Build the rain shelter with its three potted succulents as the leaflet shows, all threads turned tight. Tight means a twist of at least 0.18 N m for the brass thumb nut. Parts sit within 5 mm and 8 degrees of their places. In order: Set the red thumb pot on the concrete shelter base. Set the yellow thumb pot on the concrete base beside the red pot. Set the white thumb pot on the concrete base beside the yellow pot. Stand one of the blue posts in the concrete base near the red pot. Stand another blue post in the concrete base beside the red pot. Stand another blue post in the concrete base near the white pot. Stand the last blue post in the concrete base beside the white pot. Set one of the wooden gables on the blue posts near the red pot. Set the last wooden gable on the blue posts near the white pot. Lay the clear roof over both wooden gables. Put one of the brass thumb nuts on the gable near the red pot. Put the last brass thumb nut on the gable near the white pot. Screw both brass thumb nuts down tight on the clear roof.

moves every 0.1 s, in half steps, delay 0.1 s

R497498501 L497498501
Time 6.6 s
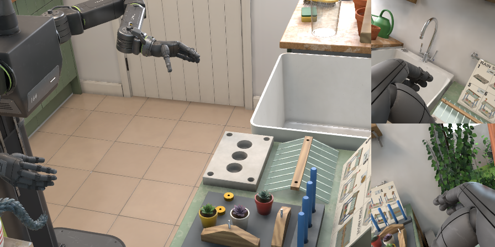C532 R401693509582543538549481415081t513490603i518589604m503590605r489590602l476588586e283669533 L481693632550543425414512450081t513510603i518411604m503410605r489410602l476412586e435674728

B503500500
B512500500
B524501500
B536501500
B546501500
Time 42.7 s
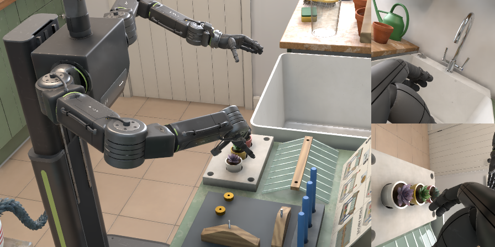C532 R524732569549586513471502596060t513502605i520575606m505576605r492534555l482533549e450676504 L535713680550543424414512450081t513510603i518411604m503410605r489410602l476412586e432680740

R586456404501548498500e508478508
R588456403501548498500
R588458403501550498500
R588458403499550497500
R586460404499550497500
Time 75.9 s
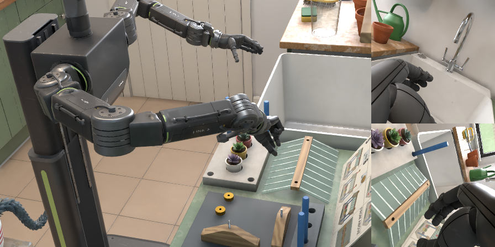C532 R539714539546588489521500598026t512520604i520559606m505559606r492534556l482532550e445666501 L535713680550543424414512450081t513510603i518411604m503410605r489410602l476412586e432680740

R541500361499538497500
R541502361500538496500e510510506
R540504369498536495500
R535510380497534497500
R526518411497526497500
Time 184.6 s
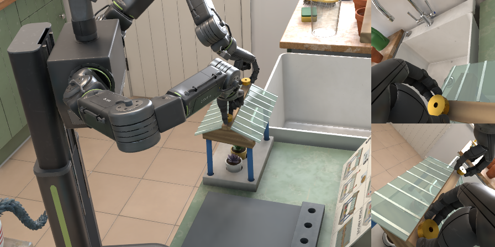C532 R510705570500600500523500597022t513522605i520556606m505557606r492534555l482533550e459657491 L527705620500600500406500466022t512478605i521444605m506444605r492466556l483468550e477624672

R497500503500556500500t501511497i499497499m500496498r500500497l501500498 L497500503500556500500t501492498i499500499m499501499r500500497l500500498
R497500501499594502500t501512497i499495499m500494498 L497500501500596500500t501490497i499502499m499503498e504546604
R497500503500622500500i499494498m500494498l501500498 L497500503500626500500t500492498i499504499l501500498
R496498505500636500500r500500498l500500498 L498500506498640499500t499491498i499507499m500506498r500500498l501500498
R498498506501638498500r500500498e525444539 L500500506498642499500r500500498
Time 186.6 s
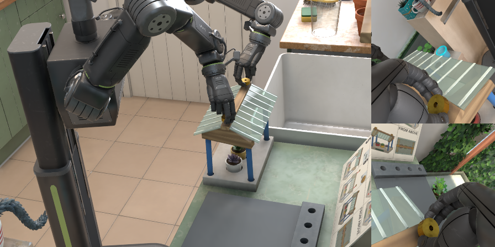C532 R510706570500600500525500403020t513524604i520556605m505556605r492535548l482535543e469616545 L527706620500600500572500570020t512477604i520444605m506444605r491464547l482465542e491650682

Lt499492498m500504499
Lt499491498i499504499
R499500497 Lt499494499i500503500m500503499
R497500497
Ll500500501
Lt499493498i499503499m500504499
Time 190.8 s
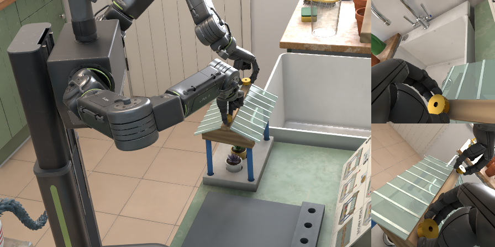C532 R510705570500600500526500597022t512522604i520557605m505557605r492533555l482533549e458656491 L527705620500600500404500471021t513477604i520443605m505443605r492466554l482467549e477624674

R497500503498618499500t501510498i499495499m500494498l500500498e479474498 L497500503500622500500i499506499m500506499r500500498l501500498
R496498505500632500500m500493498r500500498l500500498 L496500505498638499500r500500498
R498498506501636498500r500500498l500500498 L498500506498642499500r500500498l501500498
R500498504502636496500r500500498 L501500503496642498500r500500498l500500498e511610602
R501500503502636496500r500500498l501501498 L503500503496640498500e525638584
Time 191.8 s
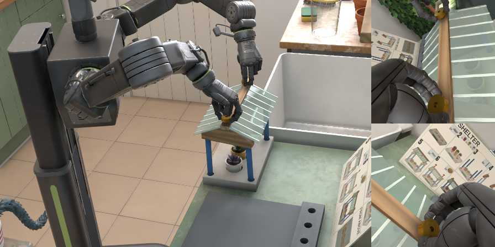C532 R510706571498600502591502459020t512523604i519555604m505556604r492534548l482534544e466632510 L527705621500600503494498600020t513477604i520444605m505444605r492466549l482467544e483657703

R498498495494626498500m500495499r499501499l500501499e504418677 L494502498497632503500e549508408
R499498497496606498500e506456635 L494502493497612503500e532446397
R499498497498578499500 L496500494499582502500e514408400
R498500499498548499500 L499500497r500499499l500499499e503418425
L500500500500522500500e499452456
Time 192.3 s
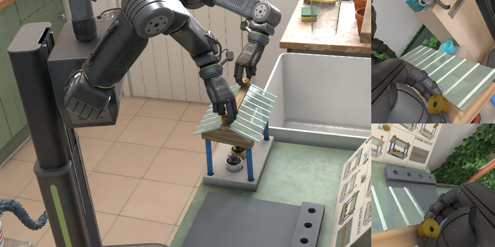C532 R510706570500600500538500408020t512524604i520555605m505557605r491535547l482535543e467615542 L527706620500600500567500574020t513477604i520444605m505444605r492465547l482466543e491655686

Rm500494498r500501499
R497500501
hold
hold
R498500499500494500500t502508498i500497500m500495499 L496500498502494501500t499492498i500504499m500504499
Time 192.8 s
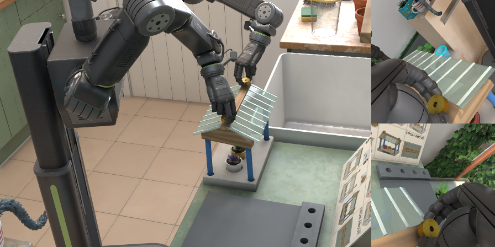C532 R510706570500600500532500405020t512523604i520555605m505557605r491536547l482535543e468615544 L527706620500600500572500570020t513477604i520444605m505444605r492465547l482465542e491649681

R498498499500488500500t501503500i500499500m500498500 L496498498500488500500t500497500i500501500m500501500
R498498499500480500500t500499500i500501500m500501500 L498498499500478500500t500501500i500499500m500499500
R498498499500468500500 L498498499500466500500t500501500m500499500e493512532
R498498499500438500500t499498500i500502500m500502500 L497500501502432501500t500502500i500498500m500498500e484522565
R498498499502406501500t499498500i500502500m500503500e478508419 L497500501502398501500t500502500i500497500m500498500e470526592
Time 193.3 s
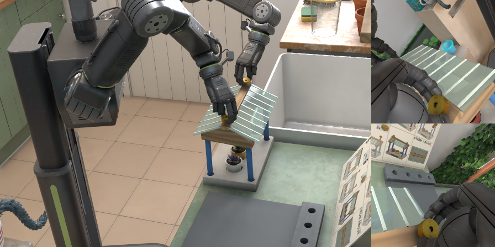C532 R510706570500600500544500410023t512522604i520557605m505558605r491536547l482535543e467615543 L527705620500600500562500579023t513479604i520443605m505443605r492465547l482465542e490649684

R496498500502380501500t500496500i500504500m500504500e481534370 L497498501500370500500t500504500i500495500m500495500r500500501l500500501
R493498501502368501500i500502500e484572331 L496494498498356499500t500504500l500501503
R494500500501364498500t500497500i500502500r500500501l500500501e485616307 L495494496497352497500r500501505l501502505e435418540
R497500497502366496500t500498500i500502500m500501500r500499503l500499503e479650307 L494494493496356498500t500502500i500499500r500501504l500501503
R500500496502382496500r500498506e475654338 L496496494494374498500r500501506l501502503
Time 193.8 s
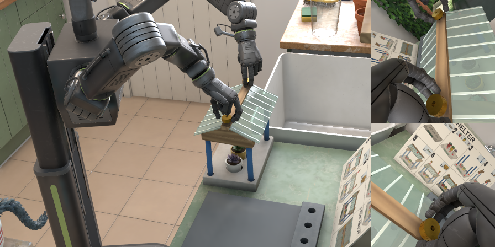C532 R509705571498600500596502471031t512518604i520560605m505562605r492536547l482535543e463623518 L527706621500600502477497597033t513483604i520438605m505438605r492465550l482466546e481645698

R500498494502400496500i500502500l500498504e469632378 L496494498494392498500l500501502e436350393
R500498496502414496500r500500503l500500503 L496496505498406499500r500500503l501501502e447380389
R499498497501416498500r500501503 L497496507500408500500e458414398
R500498500500410500500t501499500r500500502l500500501 L497498507500402500500l500500501e479450422
R499498502502400501500l500500501 L500498504501390498500l500500501e502484444
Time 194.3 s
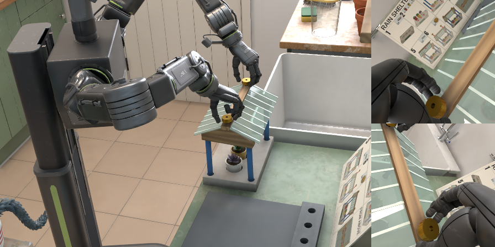C532 R509705570500600499592501538033t512517604i520562605m505562605r492534554l482534548e458646494 L527706620498600500418499557034t513484604i520438605m505437605r492466555l483468549e470620683

R499500502502388501500r500499501 L502498501502376496500e529514462
R500500500503378499500r500500501l501500501 L503496499502366494500e553538468
R502498501504382500500 L502496501502372494500e561550467
R501496503504396500500 L499496502502386496500
R500496504504428500500l500499501 L497498503501422498500
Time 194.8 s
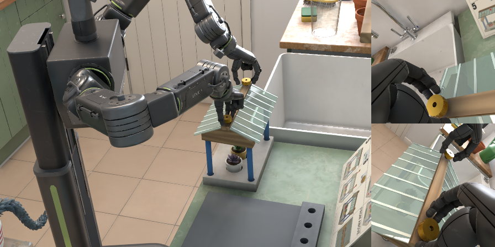C532 R510706569500600498540502592034t513516604i520562605m505562605r492534556l482534549e456653490 L527705620500600499403499478034t513484604i520438605m505437605r492466555l482468550e474621675

L495498502503456499500
hold
R495498502500494500500
hold
hold
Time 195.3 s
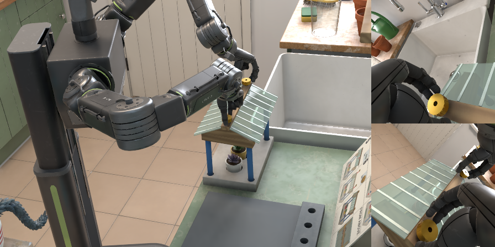C532 R510705570500600500516500599034t513516604i520562605m505562605r492534556l482533550e459656491 L527705620500600500412500453034t513484604i520438605m505437605r492466555l482468550e478624669

hold
R498500504500506500500t500505500i500496500m500495500 L498500504500506500500t500495500i500505500m500505500
R497498503500512500500t500510500i500490500m500489500 L498498504498512499500t500489500i500510500m500511500
R497498503500516500500t500511500i500489500m500489500 L498498504498516499500t500497500i500501500m500502500
R497498503500522500500t500503499i500501500m500500499 L497498503500522500500t501492498i500504499m500504498r500500499l500499499
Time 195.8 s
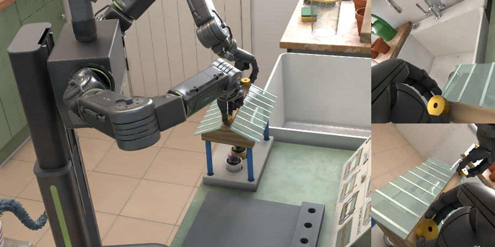C532 R510706570500600500519500598022t513521605i520556605m505556606r492534556l482533550e459656491 L527705620500600500410500456022t513478605i520444606m505444606r492466555l482468550e478624670

R499500502500548500500t501508498i499500499m500498498r500500498l500501498 L497500503500552500500t501488496i499504498m500505497r500500497l500500498
R499500502500580500500t501512496i499498498m499496497l501500498 L497500501499586502500l501500498
R497500501500604500500t501510498m499494498r500500497l501500498 L497500501499614502500t500491498i499505499l501500498e498546618
R496498505500616500500t501509498i500495499m500493498l501500498e490476502 L497500503498626499500r499500498l501500498
R496498505501620498500m500493498r500500498 L498500506498630499500t499491498r499500498l500500498
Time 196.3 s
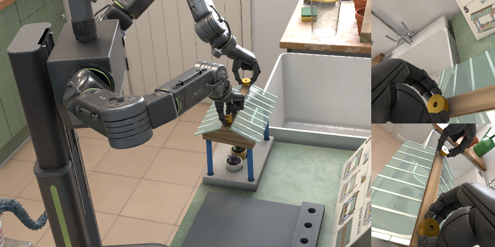C532 R510706569499600499560501580020t512524604i520556604m505557605r492534553l482533548e455654490 L527706620499600500400499502020t514476604i519444605m505443605r492466552l483467547e477627681

R498498504501620498500r500500498l500500498 L498500504498632499500r500500498l500500498
R501498503501622498500t502510497r500500498l500500498 L501500503498632499500
R501498503499622497500e559432570 L501500503496632498500r500499498l500499498
R501498503499622497500r500500498l500501498e565416594 L503500503496632498500
R501500503499622497500e557390622 L503500503496632498500
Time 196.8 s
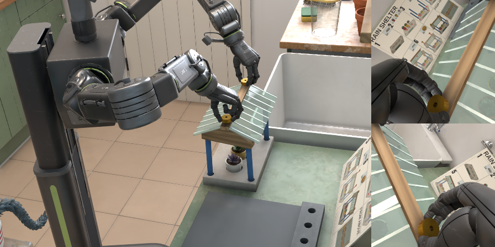C532 R509706570499600500599501511019t512523604i520555605m505556605r492534550l482533545e460647495 L527706620499600502439498579020t514476604i519444605m505444604r492465549l482467544e477640700

R499500502498622499500e545376647 L501500503496632500500t498490497i500504499r500499498l500499499
R498500499496622498500r500501498l500501499e527370668 L497502501495634502500
R497500497496624500500e510380682 L496502500495634502500e553564440
R497498497496622500500e500402680 L494500498495632502500
R497498497496608498500e498432655 L495500496497618503500e542498409
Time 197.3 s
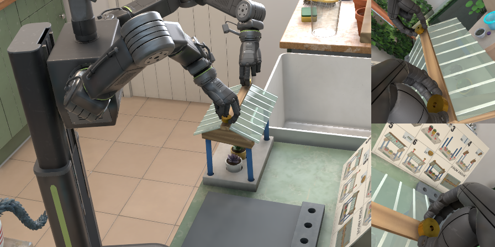C532 R510706570499600501575501434019t513524604i520555605m505556605r492535548l482535543e468624522 L527706621501600501524498597019t513476604i520445605m505443604r492464547l482465543e486659699

R498498499498590499500 L493502495498600504500e527436394
R498498499498562499500r500501499 L497500497499568502500e510414409
hold
hold
hold
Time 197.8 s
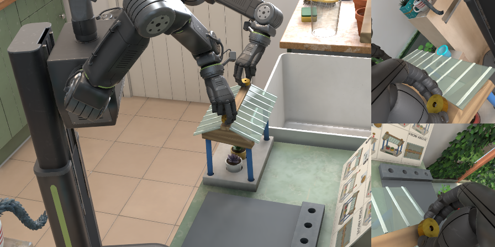C532 R510706570500600500534500406019t513524604i520555605m505556605r492535547l482535543e468615543 L527706620500600500571501571019t513476604i520445605m505443604r492464547l482465543e491651683

hold
hold
hold
R498498499500496500500t502509498i499497499m500494498 L496498498501494498500t499493498m500504499
R498498499500490500500t501504499i500499500m500498499 L498498499500488500500t500497500i500501500m500502500
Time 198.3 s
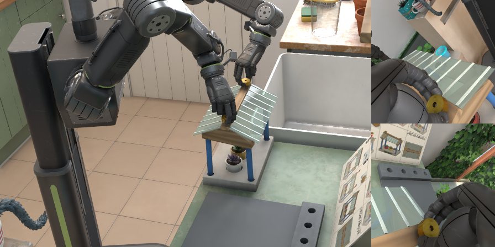C532 R510706570500600500534500406019t513524604i520555605m505556605r492535547l482535543e468615544 L527706620500600500571500570019t513476604i520445605m505443604r492464547l482465543e491650681

R498498499500480500500t500499500i500501500m500501500e492496494 L497498501500478500500t500501500i500499500m500499500
R498496499500468500500i500501500 L497498501500466500500e491508531
R498496499500436500500t500498500i500502500m500502500 L497498501500434500500t500501500i500498500m500498500e482520564
R496498500500402500500t500498500i500502500m500502500e476508418 L497498501500398500500t500502500i500497500m500498500e470524592
R496498500500376500500t500496500i500504500m500504500e482536367 L497498501500370500500t500504500i500496500m500496500
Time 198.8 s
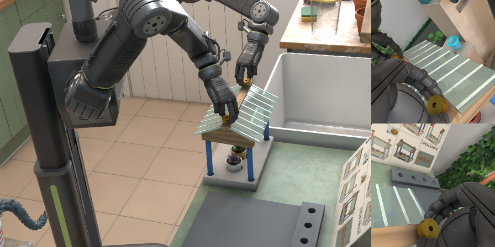C532 R510706570499600500554500416024t513521604i520557605m505558605r492535547l482535543e466614541 L527706620500600501552499585024t513478604i520443605m506441605r492464547l482465543e489650686

R495498502502364501500i500502500e487578323 L496496498498356499500
R496500500503362499500t500497500i500502500m500503500r500499502l500499502e485620303 L497494497498352499500t500503500i500498500r500500501l500500501e438418539
R497500497503364499500i500501500r500498502l500499503e477652306 L497496492496356498500t500502500i500498500r500503503l501502502
R498500495502380496500i500502500r500499505e470652340 L496496494496374498500t500502500r500501505l500501504
R500498494502398496500t500499500l500500503e465632381 L494494498496392498500r500501503l500501503e438350394
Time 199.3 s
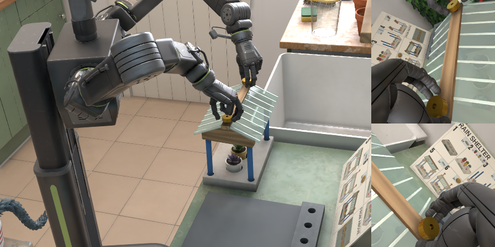C532 R509706571498600500600502492031t513517604i520561605m505562605r492534549l482534545e463629510 L527706620499600502459498591032t512482604i520438605m506437605r492466549l482467544e479640698

R500498496502414496500r500500502 L496494505499408497500r500500502e446380391
R499498497501416498500r500500502 L497496507501408498500r500500502l500500501e459414401
R498500499503408499500l500500501 L498498506501402498500l500500501e479450422
R499500502502398501500l500500501 L498498504499390497500r500500502l500500501e503484447
R500500500502384501500r500500502l501499502 L502498501500376496500r500500502l500500501e529514462
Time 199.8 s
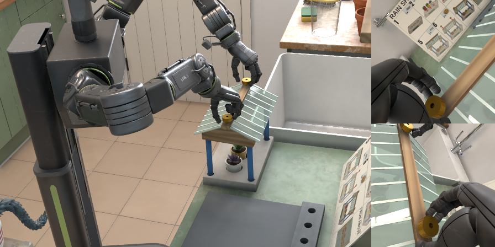C532 R509706570500600499584501554033t513517604i520562605m505562605r492534553l482534548e456648492 L526706620498600500411498545033t512483604i520438605m506437605r492466553l482467547e469618680

R502498501503374499500 L503496499500366496500r500500502l501500502e552540470
R501496503504380500500 L502496501502370496500e561552467
R501496503504394500500 L499498502501386498500
R498496504504426500500 L497498503503422499500l500500501
hold
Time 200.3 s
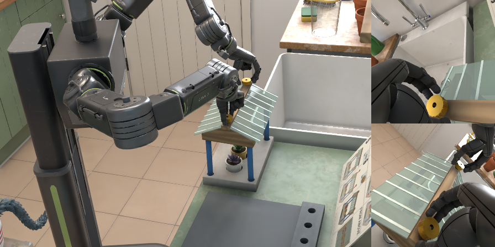C532 R510706569500600499522501598033t513517604i520562605m505563605r492534555l482533550e458655491 L527706620500600499407499464033t512483604i520438605m506437605r492466555l482467550e476623673

hold
Rr500500501
L497500503500498500500
L499500502
hold
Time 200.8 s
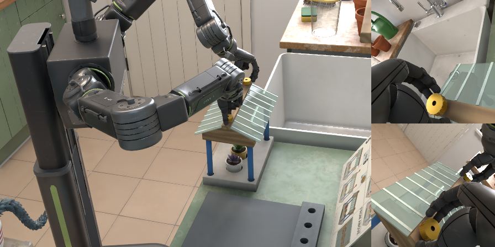C532 R510705570500600500510500599033t513517604i520562605m505563605r492534556l482533550e460656492 L527705620500600500412500453033t512483604i520438605m506437605r492466555l482467550e478624670

hold
hold
R498498506
hold
hold
hold
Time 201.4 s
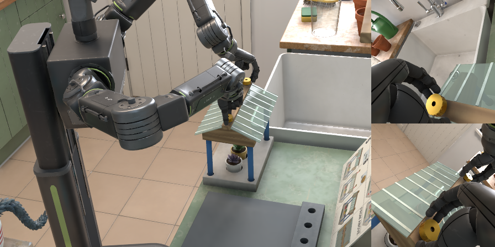C532 R510705570500600500510500599033t513517604i520562605m505563605r492534556l482533550e460656492 L527705620500600500412500453033t512483604i520438605m506437605r492466555l482467550e478624669

hold
R497498501500504500500t500501501i500499501m500498500 L500498506500506500500t500499500i500501500m500502500
R497498503500510500500t500507501i500494501m500492500 L501498507500512500500t500493500i500507500m500507500
R497498503500514500500t500511500i500489500m500489500 L501498509500516500500t500489500i500511500m500511500
R497498503500518500500t500505499i500497499m500497499r500500499 L500498506500518500500t500499500i499500500m499500500
R497498501500526500500t501508497i499497498m500496498r500500498l500500499 L497500501500528500500t501496499i499500500m500501499r500500499l500500499
